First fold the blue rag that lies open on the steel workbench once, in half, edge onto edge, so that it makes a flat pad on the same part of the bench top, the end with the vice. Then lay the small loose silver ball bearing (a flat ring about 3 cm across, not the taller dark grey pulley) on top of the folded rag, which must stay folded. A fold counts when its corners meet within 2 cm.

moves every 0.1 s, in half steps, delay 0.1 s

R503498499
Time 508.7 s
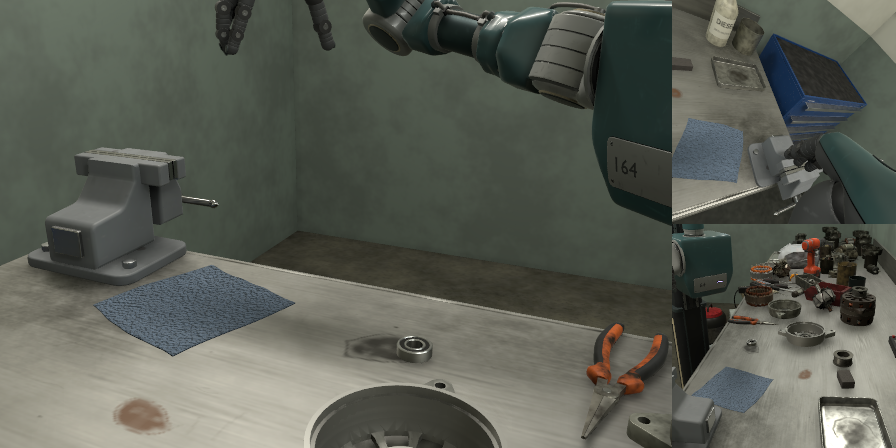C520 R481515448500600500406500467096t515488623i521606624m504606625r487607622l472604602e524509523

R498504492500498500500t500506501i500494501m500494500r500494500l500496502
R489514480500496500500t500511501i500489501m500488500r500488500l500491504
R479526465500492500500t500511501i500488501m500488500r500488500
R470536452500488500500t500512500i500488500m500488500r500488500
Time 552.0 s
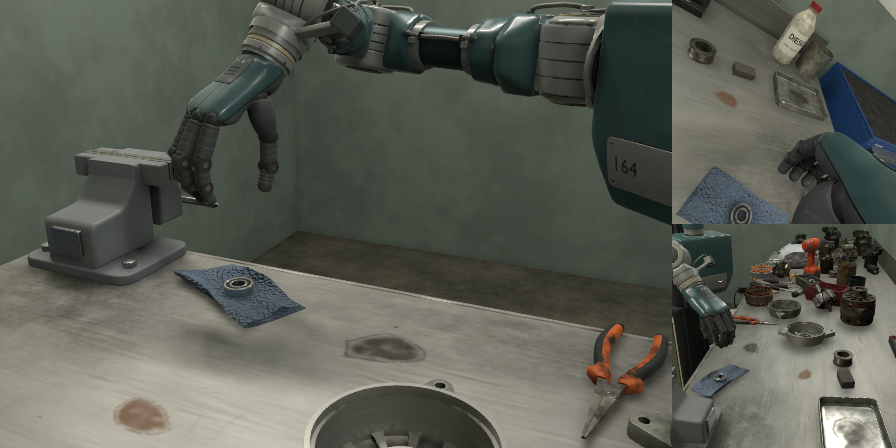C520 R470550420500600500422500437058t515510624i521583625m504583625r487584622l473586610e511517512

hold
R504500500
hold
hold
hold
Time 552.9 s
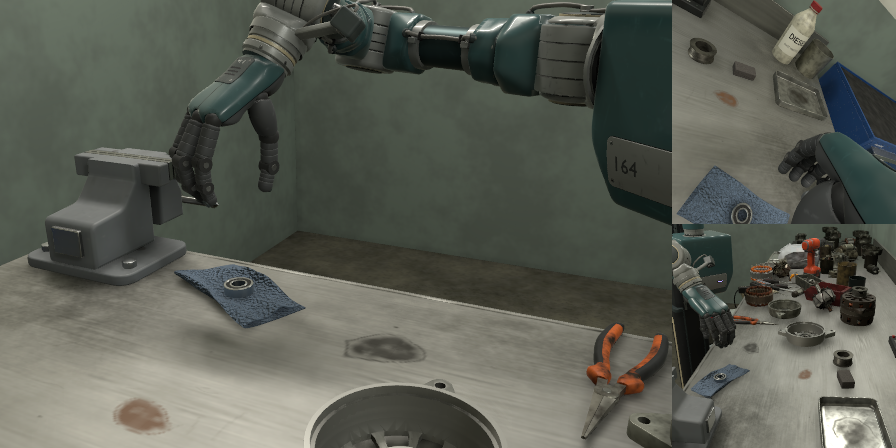C520 R470550420500600500422500437058t515510624i521583625m504583625r487584622l473586610e511517513

hold
hold
hold
hold
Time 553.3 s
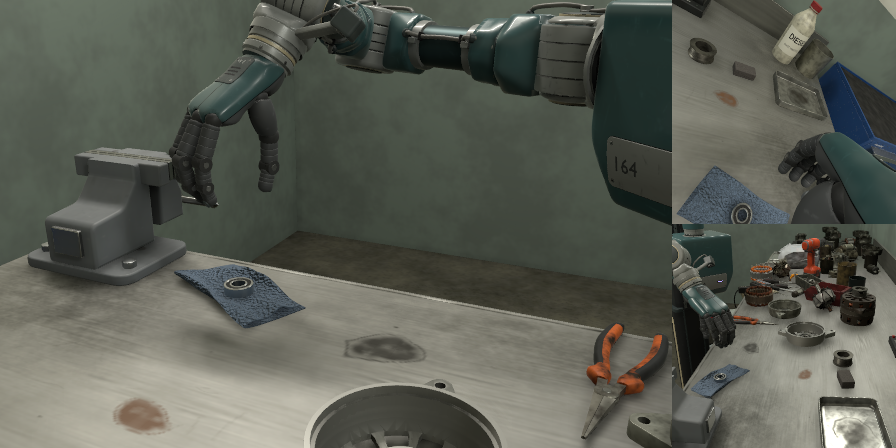C520 R470550420500600500422500437058t515510624i521583625m504583625r487584622l473586610e511517513

done
